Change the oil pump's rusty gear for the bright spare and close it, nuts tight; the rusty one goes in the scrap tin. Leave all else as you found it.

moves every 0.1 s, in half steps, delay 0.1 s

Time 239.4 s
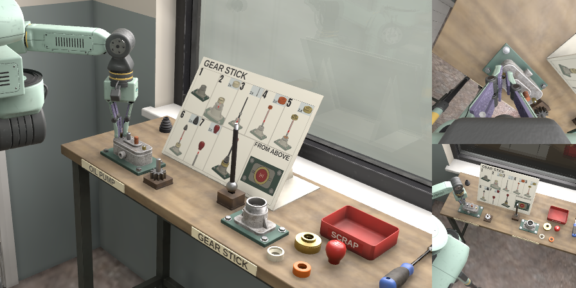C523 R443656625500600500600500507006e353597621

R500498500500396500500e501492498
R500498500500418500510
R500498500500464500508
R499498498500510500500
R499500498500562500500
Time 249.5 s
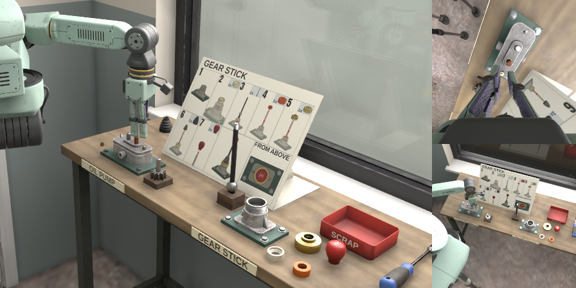C523 R460648607500600500529500596015e371591627

R507500494
hold
R500500500500500500500
R500500500
hold
hold
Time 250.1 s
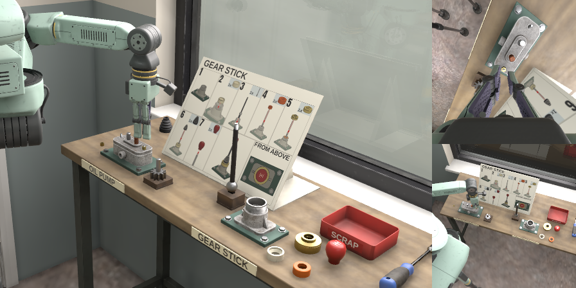C523 R461648606500600500526500596015e373591627

R500506500
R500512500500502500500
R500522500500504500500
R500528500500504500500
R500528500500504500500
R500524500
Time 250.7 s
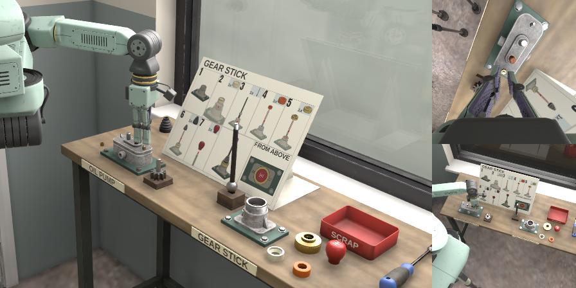C523 R461652606500600500528500596015e373593628

R500516500500500500500
R500510500
R500506500
hold
hold
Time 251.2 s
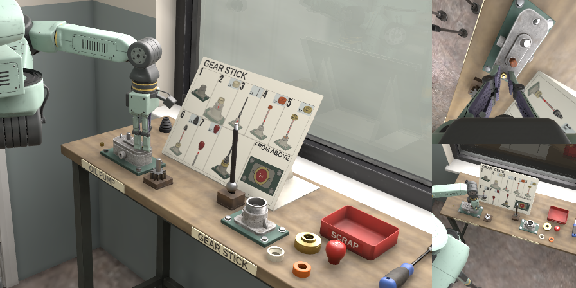C523 R461656606500600500529500596015e374595629

R500500500500500500485
hold
R501500502
hold
hold
hold
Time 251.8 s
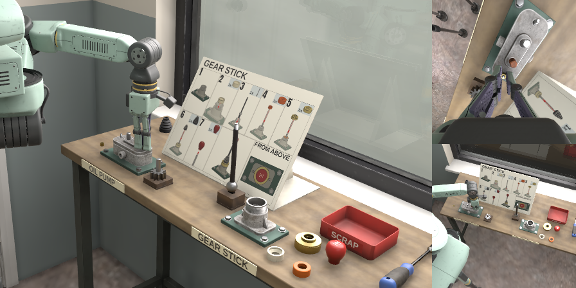C523 R461657606500600500529500596008e374595629

hold
hold
hold
hold
R500498500500488500500
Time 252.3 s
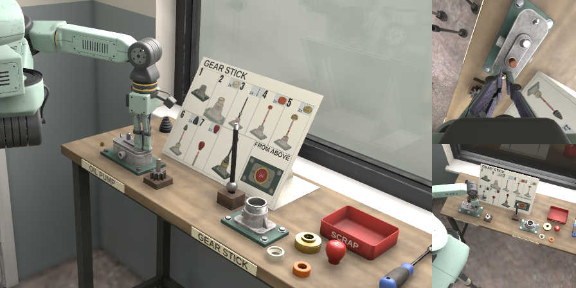C523 R461657606500600500529500596007e374595629

R500498500500470500500
R500498500500434500500
R498498501500400500500e497494497
R498498501500384500500e498500499
R500498500500382500500e501506502
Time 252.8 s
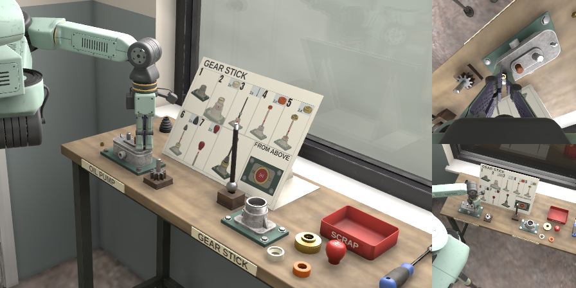C523 R461657606500600500472500596006e373592628

R499498498500382500500e499506502
R499498498500382500500e498504501
R499498498500380500500e500500500
R499500498500382500500e500500500
R499500498500382500500e500500500
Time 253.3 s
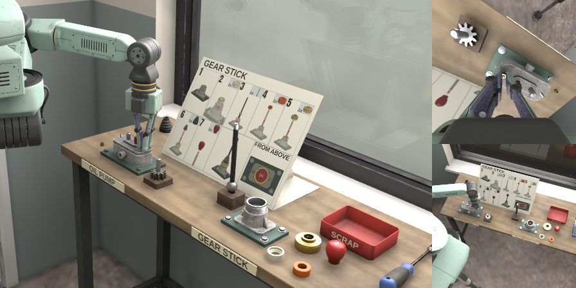C523 R461656606500600500401500517006e373593628

R500500500500384500500e502500499
R502500499500394500500
R502500499500412500510e501474489
R502500499500464500508
R502500501500520500500
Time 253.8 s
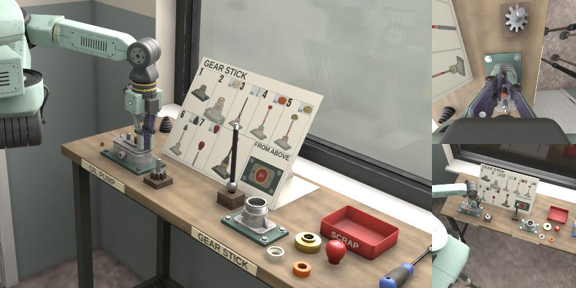C523 R461656606500600500427500432009e373590627

R501500502500570500500
R500500500500602500500
R500500500500614500500e505548517
R500500500500618500500
R500500500500620500500
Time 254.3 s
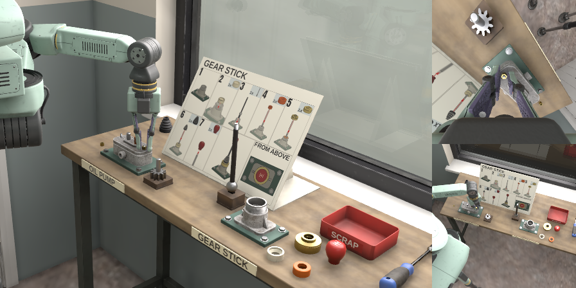C523 R461656606500600499400500504015e374598630

R500500500502618499500
R500500500502620499500
R500500500500620500500
R500500500500618500500e505512503
R500502500500620500500
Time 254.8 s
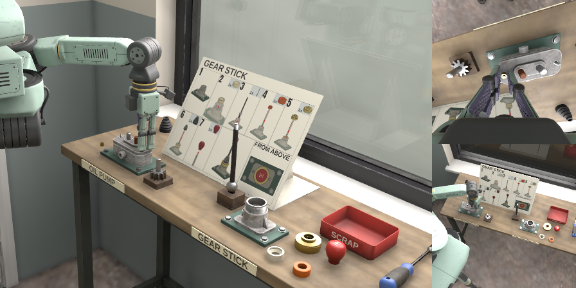C523 R461656606500600500459500591015e375609633

R500500500500620500500e499492498
R500500500500618500500e499492498
R500500500500608500500
R500500500500592500486e499490498
R501500502500540500500e496470493
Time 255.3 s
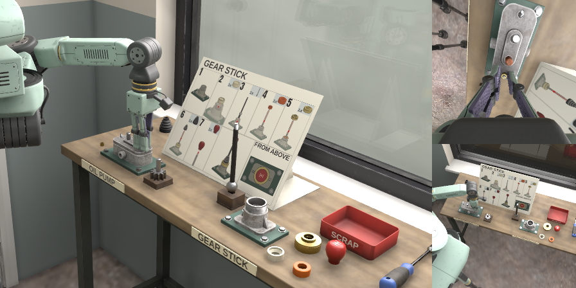C523 R461656606500600500560500580015e376610633

R501500502500482500500
R500500500500432500500
R500500500500398500500
R498500501500384500500
R498500501500382500500
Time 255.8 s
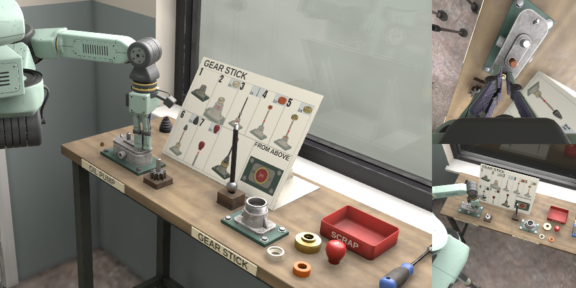C523 R461656606500600500519500598007e374601631

R498500501500380500500
R500500500501380502500e502472491
R499500498501382502500e499486496
R499500498500382500500e499496498
R499500498502380499500e498498499
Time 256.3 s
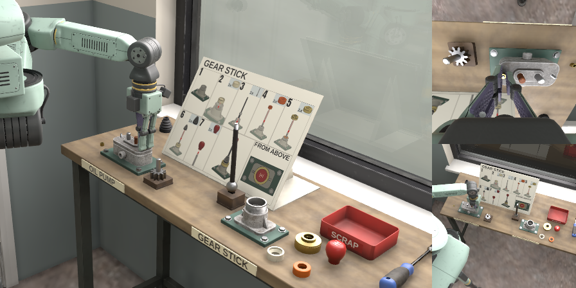C523 R461656606500600500420500560006e373592628

R499500498502382499500e499512504
R500500500500382500500e500500500
R500500500500382500500e501504502
R502500499500390500500e500500500
R502500499500408500510
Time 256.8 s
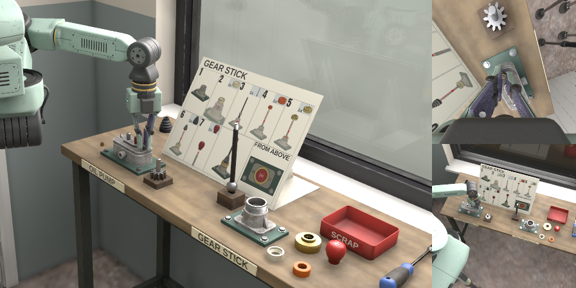C523 R461656606500600500410500456006e373593628

R502500499500462500508
R502500501500516500500
R501502502500568500500
R501500502500602500500e503546518
R500500500500618500500
